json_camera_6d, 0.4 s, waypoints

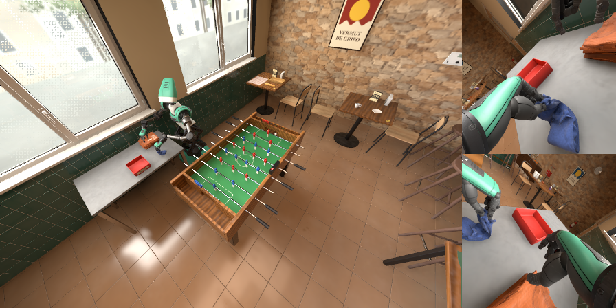R -1083 -175 1968, 2 81 59, -15 58 -80, 41, tips 15 8 125, 15 85 126, 6 44 75, -10 40 66, -21 39 59. L -911 -55 1932, -17 74 65, 86 -21 47, 0, tips 17 -41 124, 22 -56 127, 3 -49 126, -13 -47 122, -27 -49 110. Base. Camera 1436, -6 -67 -74
{"right": {"position": [-1.083, -0.175, 1.968], "rotation": [0.988, 0.069, -0.137, -0.151, 0.583, -0.798], "gripper": 0.041, "thumb": [0.015, 0.008, 0.125], "index": [0.015, 0.085, 0.126], "middle": [0.006, 0.044, 0.075], "ring": [-0.010, 0.040, 0.066], "little": [-0.021, 0.039, 0.059]}, "left": {"position": [-0.911, -0.055, 1.932], "rotation": [-0.486, -0.638, 0.597, 0.857, -0.214, 0.469], "gripper": 0.000, "thumb": [0.017, -0.041, 0.124], "index": [0.022, -0.056, 0.127], "middle": [0.003, -0.049, 0.126], "ring": [-0.013, -0.047, 0.122], "little": [-0.027, -0.049, 0.110]}, "base": [0.000, 0.000, 0.000]}

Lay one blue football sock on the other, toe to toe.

{"right": {"position": [-1.083, -0.175, 1.968], "rotation": [0.988, 0.070, -0.137, -0.152, 0.583, -0.798], "gripper": 0.041, "thumb": [0.015, 0.008, 0.125], "index": [0.015, 0.085, 0.126], "middle": [0.006, 0.043, 0.075], "ring": [-0.010, 0.040, 0.066], "little": [-0.021, 0.039, 0.059]}, "left": {"position": [-0.875, -0.060, 1.952], "rotation": [-0.319, -0.703, 0.636, 0.902, -0.020, 0.431], "gripper": 0.000, "thumb": [0.021, -0.081, 0.099], "index": [0.018, -0.026, 0.113], "middle": [0.006, -0.036, 0.118], "ring": [-0.013, -0.048, 0.122], "little": [-0.028, -0.050, 0.109]}, "base": [0.000, 0.000, 0.000]}
